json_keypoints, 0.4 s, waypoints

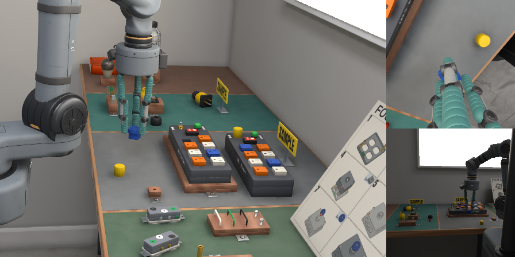R 397 186 914, -1 0 -100, -24 -97 0, 32. Base. Camera 229 -1182 1425, 21 91 -34, 98 -20 7
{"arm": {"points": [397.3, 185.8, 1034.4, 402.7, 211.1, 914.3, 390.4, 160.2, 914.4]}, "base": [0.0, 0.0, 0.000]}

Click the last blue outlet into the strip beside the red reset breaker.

{"arm": {"points": [437.6, 188.6, 1033.4, 433.0, 208.5, 913.5, 442.2, 169.0, 913.4]}, "base": [0.0, -0.2, 0.000]}
